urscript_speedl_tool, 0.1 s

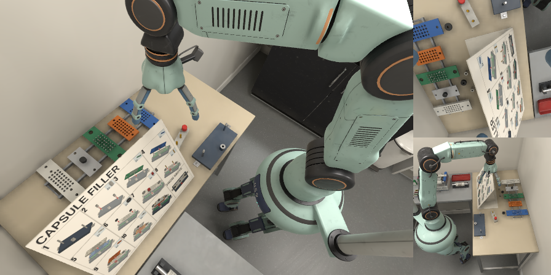R -48 439 327, 0 100 0, 16 0 -99, 142, tips 0 -82 147, 71 41 147, -71 41 147. Base. Camera 812, 11 87 47, 99 -13 0

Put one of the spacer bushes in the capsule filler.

speedl(in_tool([0.000, 0.000, 0.000, 0.00, 0.00, 0.00]), a=5)
rq_move(0)
set_thumb([0.000, 0.000, 0.000])
set_index([0.000, 0.000, 0.000])
set_middle([0.000, 0.000, 0.000])
set_base([0.021, 0.007, 0.00])
